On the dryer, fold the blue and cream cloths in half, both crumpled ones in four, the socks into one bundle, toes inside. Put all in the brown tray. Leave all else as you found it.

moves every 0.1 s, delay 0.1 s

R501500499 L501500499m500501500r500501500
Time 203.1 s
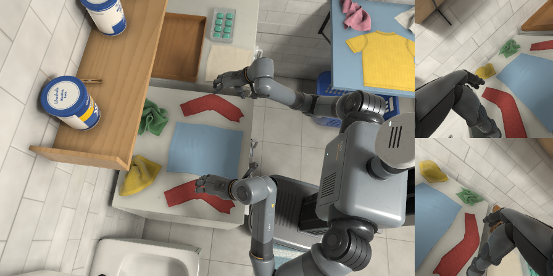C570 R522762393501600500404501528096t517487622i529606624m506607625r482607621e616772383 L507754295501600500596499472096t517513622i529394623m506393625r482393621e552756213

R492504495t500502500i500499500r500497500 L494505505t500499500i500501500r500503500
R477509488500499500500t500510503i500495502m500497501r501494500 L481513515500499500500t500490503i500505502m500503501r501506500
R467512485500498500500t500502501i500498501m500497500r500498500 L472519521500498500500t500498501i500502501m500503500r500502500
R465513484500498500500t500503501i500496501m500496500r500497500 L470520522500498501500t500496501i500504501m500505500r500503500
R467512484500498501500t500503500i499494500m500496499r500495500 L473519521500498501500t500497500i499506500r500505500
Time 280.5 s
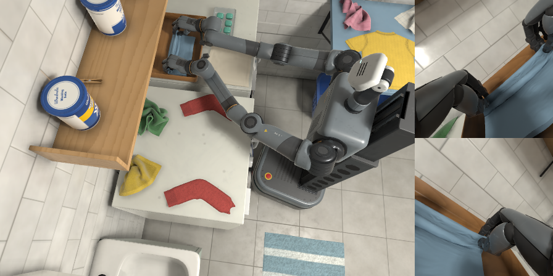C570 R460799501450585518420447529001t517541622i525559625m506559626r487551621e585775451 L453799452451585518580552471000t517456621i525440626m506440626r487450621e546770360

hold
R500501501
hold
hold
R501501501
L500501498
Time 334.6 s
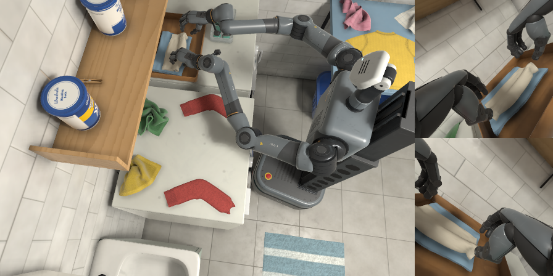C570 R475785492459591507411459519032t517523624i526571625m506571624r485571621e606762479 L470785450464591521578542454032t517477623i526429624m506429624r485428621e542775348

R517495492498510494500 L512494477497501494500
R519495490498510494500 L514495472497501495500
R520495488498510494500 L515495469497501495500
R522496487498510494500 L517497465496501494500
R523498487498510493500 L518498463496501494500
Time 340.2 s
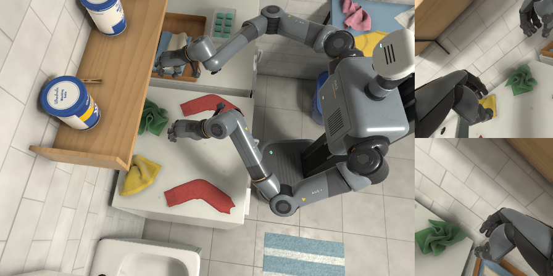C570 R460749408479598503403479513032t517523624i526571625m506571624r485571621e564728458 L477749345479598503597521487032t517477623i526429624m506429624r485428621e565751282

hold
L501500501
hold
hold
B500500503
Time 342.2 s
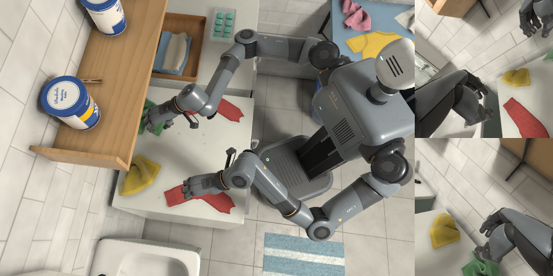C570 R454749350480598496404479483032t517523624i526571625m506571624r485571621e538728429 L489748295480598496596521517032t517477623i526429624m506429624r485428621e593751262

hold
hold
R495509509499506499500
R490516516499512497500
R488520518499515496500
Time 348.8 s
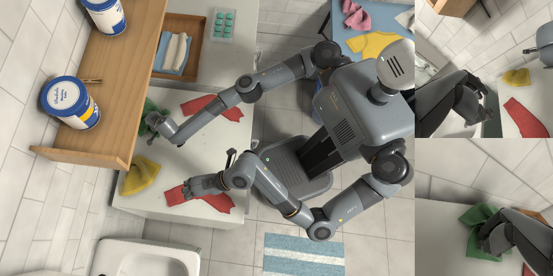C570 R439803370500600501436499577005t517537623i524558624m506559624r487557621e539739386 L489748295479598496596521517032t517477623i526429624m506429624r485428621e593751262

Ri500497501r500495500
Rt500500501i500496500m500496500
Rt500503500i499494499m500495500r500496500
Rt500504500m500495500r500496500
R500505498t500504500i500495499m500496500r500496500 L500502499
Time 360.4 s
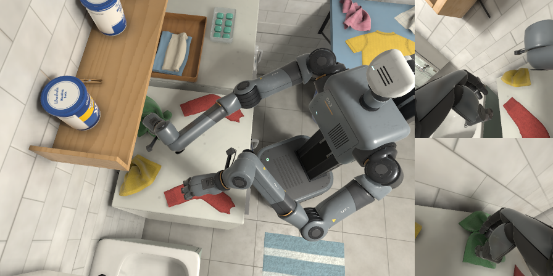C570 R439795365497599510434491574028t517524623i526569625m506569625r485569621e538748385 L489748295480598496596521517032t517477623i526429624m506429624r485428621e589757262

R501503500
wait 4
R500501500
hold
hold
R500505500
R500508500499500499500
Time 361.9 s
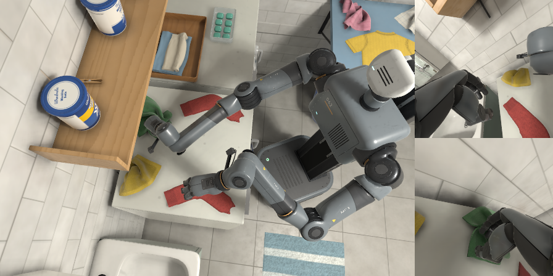C570 R440800365499600509433493574028t517524623i526569625m506569625r485569621e539749384 L489748295480598496596521517032t517477623i526429624m506429624r485428621e589756262

R500510500499500500500
R500509500499500500500
R500508500499500500500
R500506500
hold
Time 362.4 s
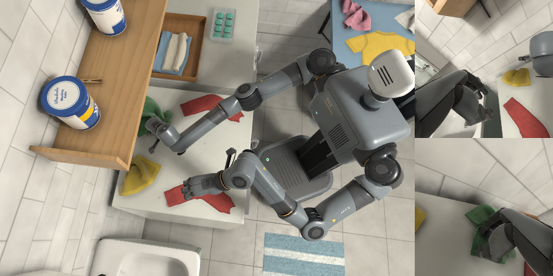C570 R440804365499600507433494574028t517525623i526569625m506569624r485569621e539749382 L489748295480598496596521517032t517477623i526429624m506429624r485428621e589756262

Rt500500501
hold
R500505501t500501500i500497500m500498500r500498500
Rt501506499r501494500 L499501500
Rt502517496i499491498m500495499
Rt503527491i499486495m500492497r500495500
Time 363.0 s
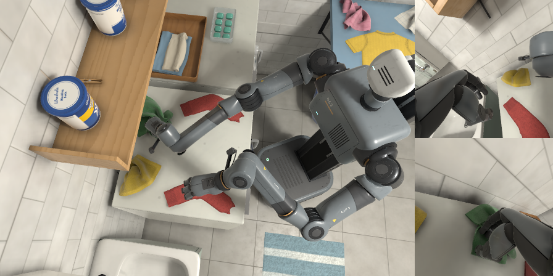C570 R440804365499600506433494574025t517526623i525567625m506568624r486567621e539749382 L490748295479598496596521517032t517477623i526429624m506429624r485428621e589756262

R500505500501500500500t503526490i499484495m500491497r500497500
R500504500501500501500m500493498r500497500
Rr500497500
R500503500t502516493i499488496m500494499r500497500
R500503500500500500500t502517493i499487496r500497500
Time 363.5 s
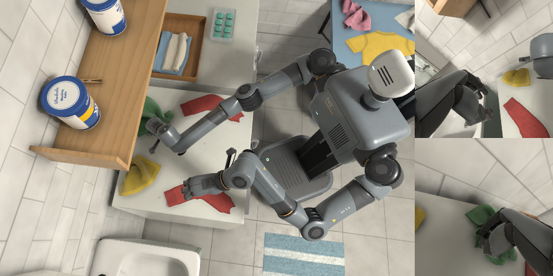C570 R440805365498600508433493574002t518543619i525560623m506561622r486561621e540749382 L489748295480598496596521517032t517477623i526429624m506429624r485428621e589756262

Ri499486495m500493498r500497500
R501503500501500500500t502518492r500497500
Rt502519492i499485495m500492498r500497500
R500504500500500501500
Rt502519491i499484494r500498500
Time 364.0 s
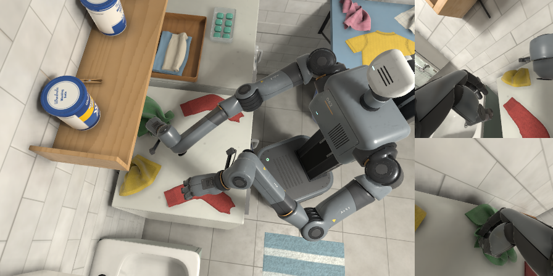C570 R440805365497600509433492574001t518543620i525560624m506560624r487557621e540750382 L489748295480598496596521517032t517477623i526429624m506429624r485428621e589756262

R500504500t503520490i499483494m500492497r500498500
R500504500
Rm500492497r500498500
Rt503521490i499483493m500491497
hold
Rt503522490i499482493
Rr500498500
R500503500 L500502499
R501498500t503523489m500491496 L505505496500504499500
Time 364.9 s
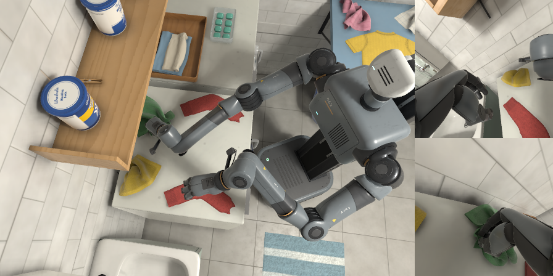C570 R440804365496600509433491574000t518542621i525560625m506559624r487554621e540750383 L489748295479598496596521517032t517477623i526429624m506429624r485428621e589756262

R502492500 L510508492500507499500
R504487499i498481493 L512509490500509499500
R505484498 L513509490500509498500i500499500
R506483499m500490496r500499500 L513509491500509498500i500501500
R507483498 L512509491499508498500i500501500
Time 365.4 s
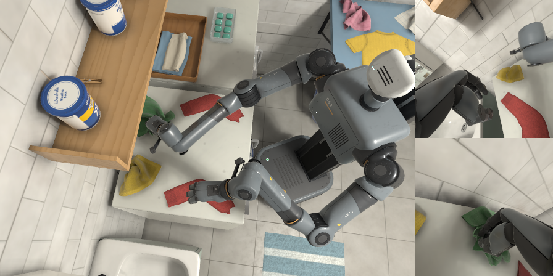C570 R442798364496600508433491574000t518542621i525559625m506558624r487553621e539752388 L495752290481598499598519504032t517477623i526429624m506429624r485428621e595759258

R509482498500496500500 L512509491499508498500
R512481497500492500500t503524488i498481492 L513509490500509498500
R516479497500490500500 L513509491500509498500
R519477495499490500500e501507526 L513509491500509498500t500499500i500499500r500501500
R522477494499491500500 L512509491500508498500i500500501m500501500
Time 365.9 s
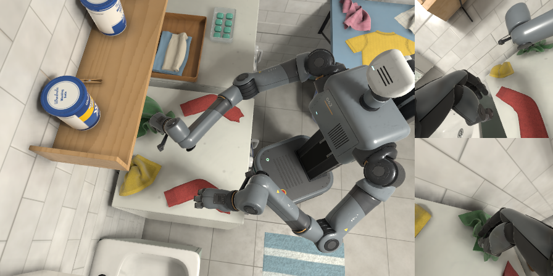C570 R448787363495600508425491566000t518542622i525559625m506558624r487552621e539756399 L502756286485599501598515487032t517477623i526430624m506429624r485429621e602762253

R524477493500490500500 L512509490500508499500
R525476493500490500500 L512509490500509499500i500501500
R526475492499490500500 L513509490500509498500
R525475493499491500500 L513509491499508498500
R523476493500491500500 L512509491499508498500
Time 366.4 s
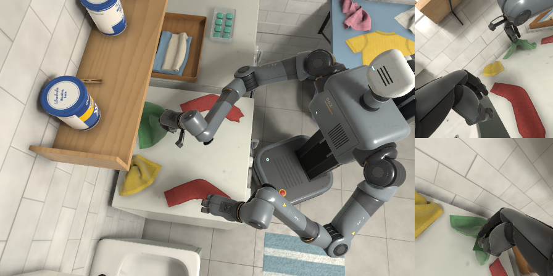C570 R462774359493600505415491551000t519542622i525559625m506558624r487552621e541759409 L508761280488599503595513471030t517476623i526430625m506430624r485429621e609764249

R520477494500490500500 L512509491500509498500
R517477495499490500500 L512509490500509498500
R515477495500488500500e498494509 L512509490500509498500
R514478495500486500500 L512509491500508498500
R512478494500485500500
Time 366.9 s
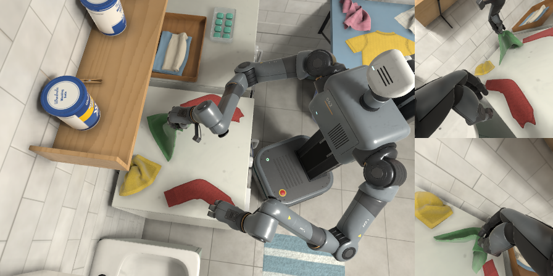C570 R471761356491600503406491533000t519542622i525559625m506557624r487552621e541759414 L515765275491600504589510455030t517476623i526430625m506430624r485429621e615765246

R511478493500484500500 L502502499
R510478492500484500500 L500501500500501500500
R510479492500485499500
R509479491500485499500 L500501500
R509478489500484500500
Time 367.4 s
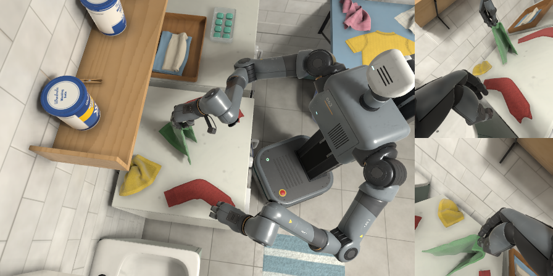C570 R477749352492600501400492505000t519542622i525559625m506557624r487552621e540756417 L516766274492600505588509453030t517476623i526430625m506430624r485429621e617765245

R508478488500484500500
R507479489500485500500
R506479488499485500500
R505479487499485500500
R504479487500485500500
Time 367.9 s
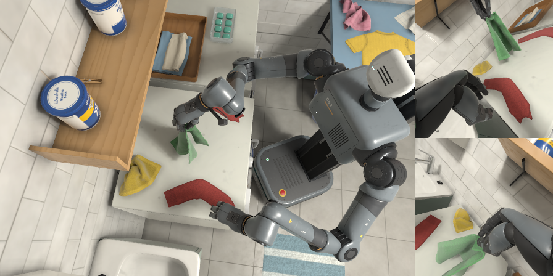C570 R481737345492600498403492476000t520542622i525559625m506557624r487552621e538751415 L516766274492600504588509453030t517476623i526430625m506430624r485429621e617765245

R504479486500484500500
R503480486500485500500
R501480486499485500500r500499500
R500480486499485500500
R500482487499485501500
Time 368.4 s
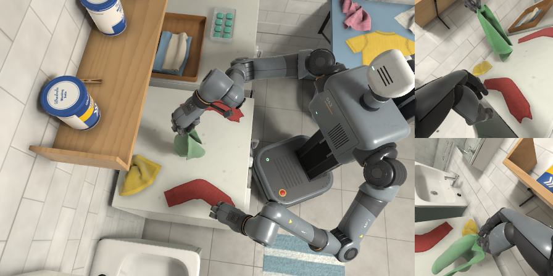C570 R482725338493600496414492449000t521542622i525559625m506556624r487552621e535744410 L516766274492600504588509453030t517476623i526430625m506430624r485429621e617765245

R500489492500491501500
R500497497500497500500
hold
R500501501
hold
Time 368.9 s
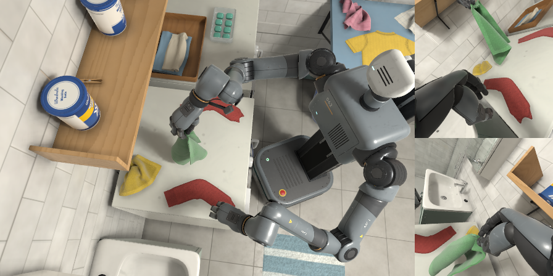C570 R482721335493600495421491440000t521542622i525559625m506556624r487551621e533740407 L516766274492600504588509453030t517476623i526430625m506430624r485429621e617765245

hold
hold
hold
R500502501
hold
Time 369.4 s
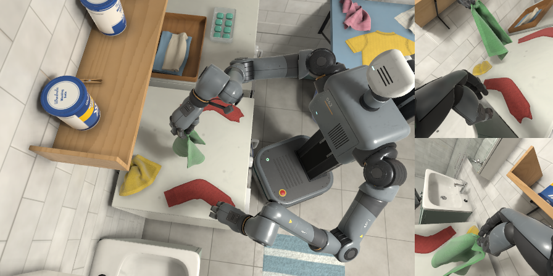C570 R482721335493600495420491440000t521542622i525559625m506556624r487551621e533740408 L516766274492600504588509453030t517476623i526430625m506430624r485429621e617765245

R500501500
hold
hold
hold
hold
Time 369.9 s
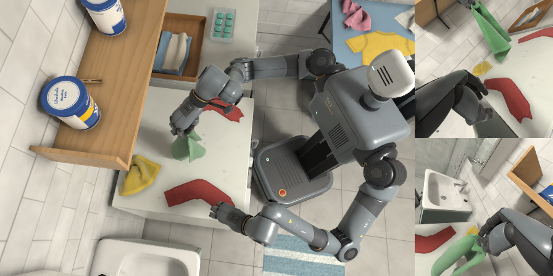C570 R482721335493600495420491440000t521542622i525559625m506556624r487551621e534741408 L516766274492600504588509453030t517476623i526430625m506430624r485429621e617765245

hold
hold
hold
hold
hold
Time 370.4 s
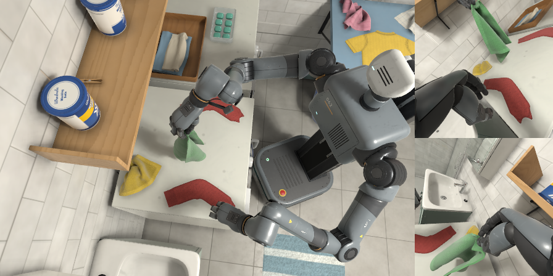C570 R482721335493600495420491440000t521542622i525559625m506556624r487551621e534741408 L516766274492600504588509453030t517476623i526430625m506430624r485429621e617765245

hold
hold
hold
hold
hold
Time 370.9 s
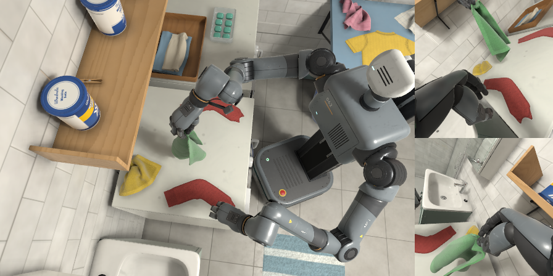C570 R482721335493600495420491440000t521542622i525559625m506556624r487551621e534741408 L516766274492600504588509453030t517476623i526430625m506430624r485429621e617765245

hold
hold
hold
hold
hold
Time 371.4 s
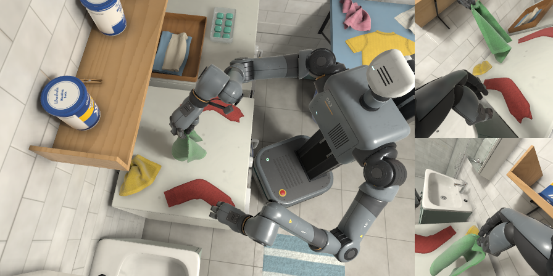C570 R482721335493600495420491440000t521542622i525559625m506556624r487551621e534741408 L516766274492600504588509453030t517476623i526430625m506430624r485429621e617765245

hold
hold
hold
hold
hold
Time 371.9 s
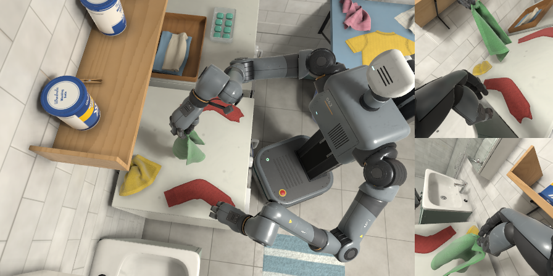C570 R482721335493600495420491440000t521542622i525559625m506556624r487551621e534741408 L516766274492600504588509453030t517476623i526430625m506430624r485429621e617765245

hold
hold
hold
hold
hold
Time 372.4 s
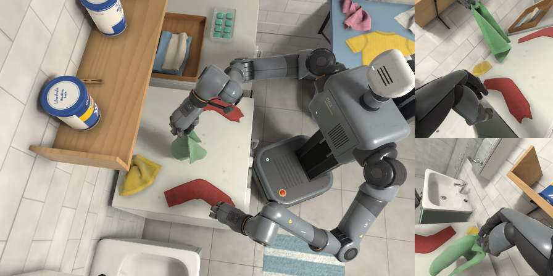C570 R482721335493600495420491440000t521542622i525559625m506556624r487551621e534741408 L516766274492600504588509453030t517476623i526430625m506430624r485429621e617765245

hold
hold
hold
hold
hold
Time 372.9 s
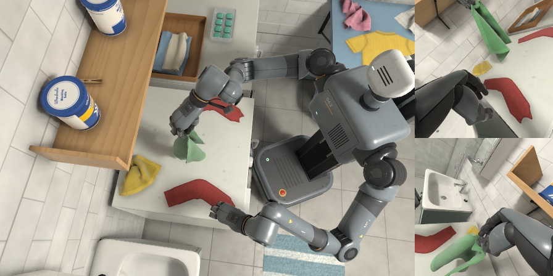C570 R482721335493600495420491440000t521542622i525559625m506556624r487551621e534741408 L516766274492600504588509453030t517476623i526430625m506430624r485429621e617765245

hold
hold
hold
hold
hold
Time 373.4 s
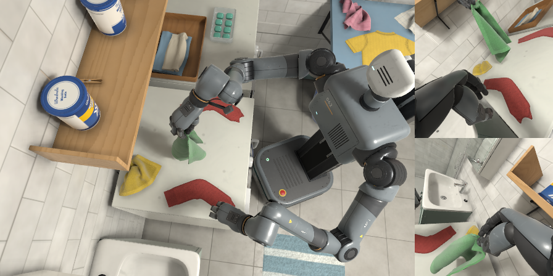C570 R482721335493600495420491440000t521542622i525559625m506556624r487551621e534741408 L516766274492600504588509453030t517476623i526430625m506430624r485429621e617765245

hold
hold
hold
hold
hold
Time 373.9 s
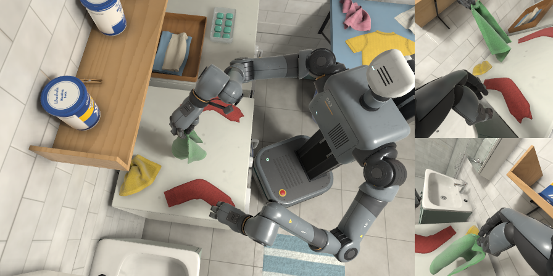C570 R482721335493600495420491440000t521542622i525559625m506556624r487551621e534741408 L516766274492600504588509453030t517476623i526430625m506430624r485429621e617765245

hold
hold
hold
hold
hold
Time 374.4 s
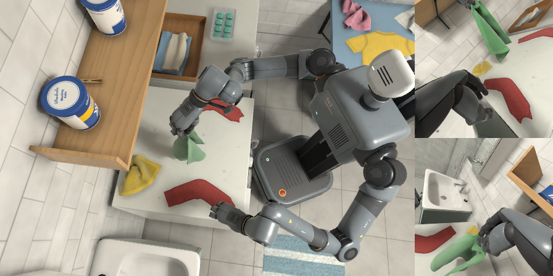C570 R482721335493600495420491440000t521542622i525559625m506556624r487551621e534741408 L516766274492600504588509453030t517476623i526430625m506430624r485429621e617765245

hold
hold
hold
hold
hold
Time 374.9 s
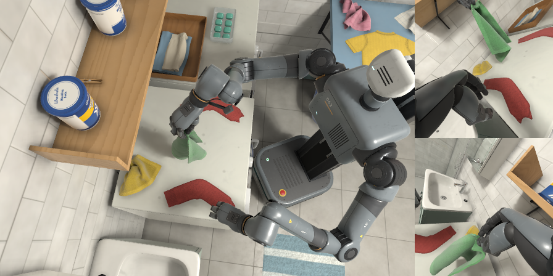C570 R482721335493600495420491440000t521542622i525559625m506556624r487551621e534741408 L516766274492600504588509453030t517476623i526430625m506430624r485429621e617765245

hold
hold
hold
hold
hold
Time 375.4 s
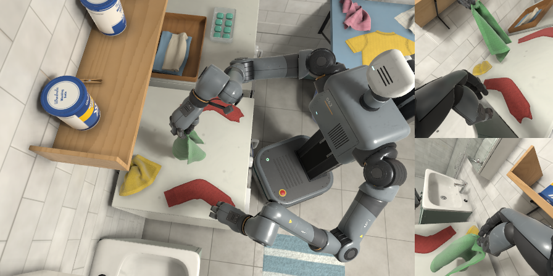C570 R482721335493600495420491440000t521542622i525559625m506556624r487551621e534741408 L516766274492600504588509453030t517476623i526430625m506430624r485429621e617765245

hold
hold
hold
hold
hold
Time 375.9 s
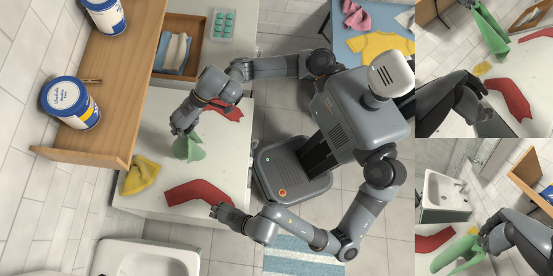C570 R482721335493600495420491440000t521542622i525559625m506556624r487551621e534741408 L516766274492600504588509453030t517476623i526430625m506430624r485429621e617765245

hold
hold
hold
hold
hold
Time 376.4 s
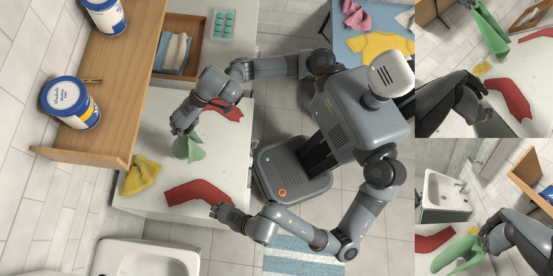C570 R482721335493600495420491440000t521542622i525559625m506556624r487551621e534741408 L516766274492600504588509453030t517476623i526430625m506430624r485429621e617765245

hold
hold
hold
R508501507500498500500e501502509 L496500508504501497500t500501500i500499500
R516501514500495501500 L492500516507502494500m500499500r500499500
R518501517499494501500 L491499519509502493500i500499500
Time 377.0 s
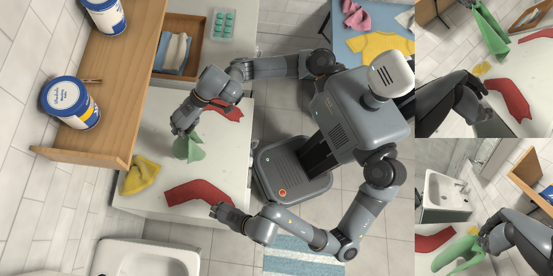C570 R483721336493600495421491439000t521542622i525559625m506556624r487551621e534741409 L516766275494600507588509453030t517477623i526430625m506430624r485429621e616765246

R518501517499494500500 L491499520509502493500t500501500i500499500m500498500
R517501515500494500500e504504519 L491500518509502493500t500501500i500499500r500499500
R517501513500494500500e504499524 L491500518510503493500t500502500i500498500r500499500
R515501513499494500500e505501521 L490500518510503493500i500499500r500499500
R514502513499494500500e505501518 L490500519509502493500i500499500m500499500r500499500
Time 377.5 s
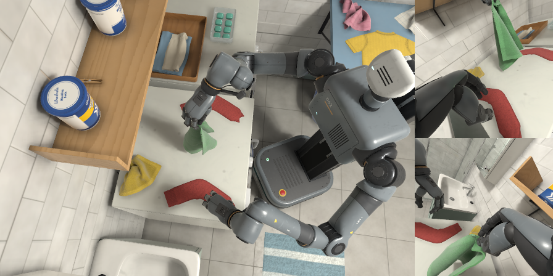C570 R493721344492599493428489431000t521542622i525560625m506556624r487551621e536744419 L511765286508597523586505449034t517478623i526428625m506428624r485428621e605763251

R513502511499494501500e505502516 L490500519509502493500r500499500
R512502510500494501500e504502511 L491500519509502493500t500501500i500499500m500499500r500498500
R510502509500494500500e504502510 L491500518509502493500i500499500m500499500r500499500
R509502507499494500500e505501513 L491500518509503493500t500502500i500498500m500499500r500499500
R507502506499494500500 L491500518510503493500i500499500m500499500
